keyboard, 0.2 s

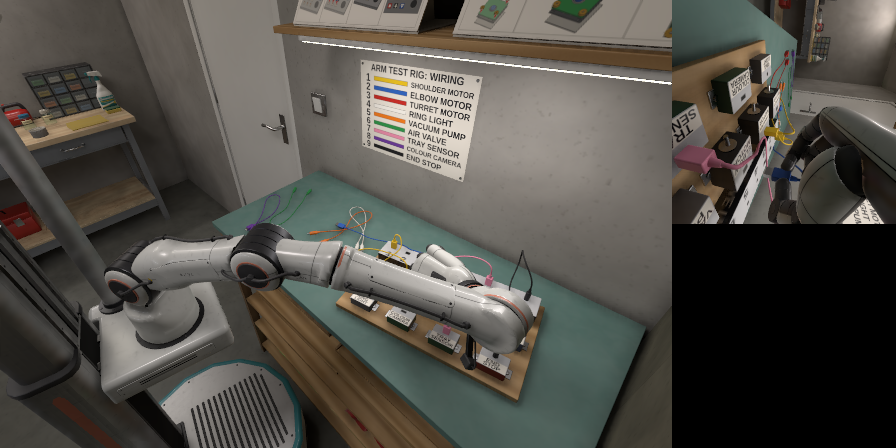R 223 618 588, 43 54 73, -84 -6 54, 1, tips 24 51 154, 26 81 156, 9 64 89, -14 60 80, -31 60 72. Base. Camera 731, -4 60 80, 100 7 0

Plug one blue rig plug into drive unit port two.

-
